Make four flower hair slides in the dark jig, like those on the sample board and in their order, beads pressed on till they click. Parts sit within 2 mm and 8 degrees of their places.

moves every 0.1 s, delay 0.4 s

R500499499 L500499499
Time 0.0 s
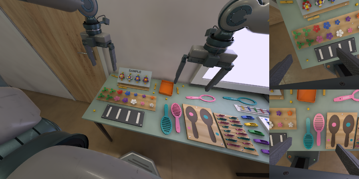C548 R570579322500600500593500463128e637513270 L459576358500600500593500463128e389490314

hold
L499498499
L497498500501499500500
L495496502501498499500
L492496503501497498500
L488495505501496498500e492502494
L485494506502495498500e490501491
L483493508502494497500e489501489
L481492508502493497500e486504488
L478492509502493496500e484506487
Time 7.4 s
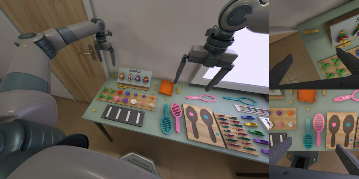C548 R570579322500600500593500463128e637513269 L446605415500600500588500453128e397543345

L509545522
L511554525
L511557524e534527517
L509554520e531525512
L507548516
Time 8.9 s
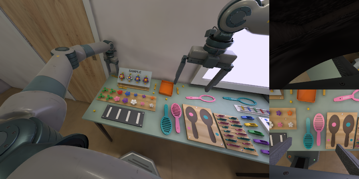C548 R570580321500600500593500463128e637513269 L451641429500600500588500453090e414560353

L501523499
L500520498
L501514498501501500500
L500508498
hold
L500500499
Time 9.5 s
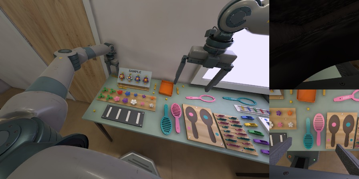C548 R570580321500600500593500463128e637513269 L451647429500600500588500453090e416563353

hold
hold
hold
L501498499500500500486
hold
hold
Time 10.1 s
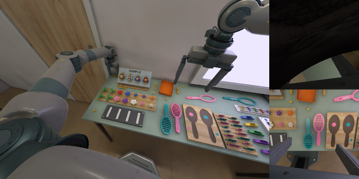C548 R570580321500600500593500463128e637513269 L451651429500600500588500452090e416566353

hold
L500494498
L500486498
L499471496e495485499
L498455491e489475499
L495442485
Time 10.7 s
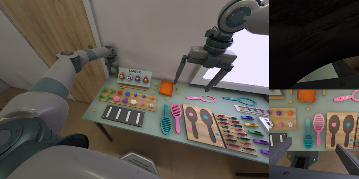C548 R570580321500600500593500463128e637513269 L452651429500600500588500452079e416566353

L493435479
L491435476
L491440475
L492450478
L494462482
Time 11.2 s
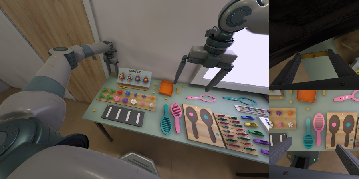C548 R570579321500600500593500463128e637513269 L451639427500600501588500452079e411558352

L496476488
L499487493
hold
hold
hold
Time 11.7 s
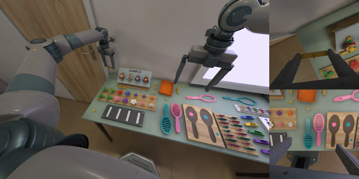C548 R570579322500600500593500463128e637513269 L447615418500600501588500452079e399547346

B500498500
B501490500
B501479500
B502467500
B503457500
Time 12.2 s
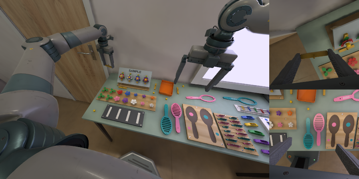C548 R570579321500600500593500463128e637513269 L447613417500600500588500452079e399547346

B504449500
B504442501
B504436501
B504433501
B504431500
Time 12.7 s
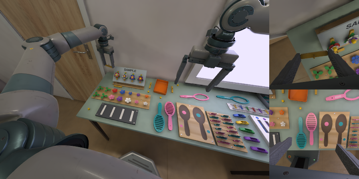C548 R571579321500600500593500463128e638513269 L448613417500600500588500452079e400547346

B504432500
B504433500
B504438500
B504443500
B503451500
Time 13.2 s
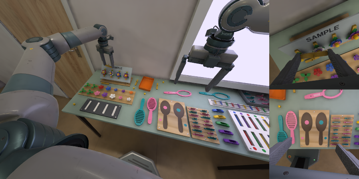C548 R570579321500600500593500463128e637513269 L447613417500600500588500452079e399547346

B502460500
B502471500
B501482500
B501492500
hold
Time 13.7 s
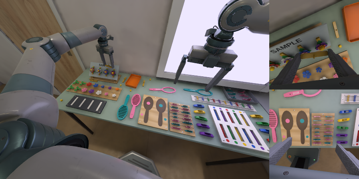C548 R570579322500600500593500463128e636513269 L447613418500600500588500452079e398547346

hold
hold
hold
hold
hold
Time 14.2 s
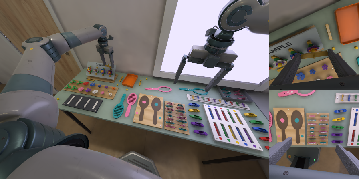C548 R570579321500600500593500463128e637513269 L447613417500600500588500452079e399547346

hold
hold
L493499492500502500500
L486498483500505500500
L473498471500511500500
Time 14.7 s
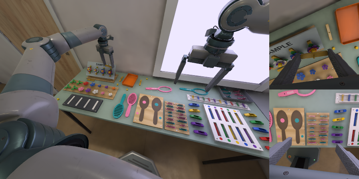C548 R570579322500600500593500463128e637513269 L447613417500600500588500452079e399547346

L464498462500516500500
L456498455500520500500
L453499452500523500500
L452499450499525500500e451503457
L453499450499527500500e455504457
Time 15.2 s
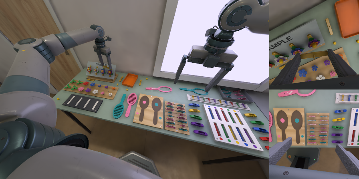C548 R570579321500600500593500463128e637513269 L440613410500600501583500444079e389548340

L453499450499528500500e457504454
L453499450499529500500
L452501450499530500500
L452504451499530500500
L453510452500530501500
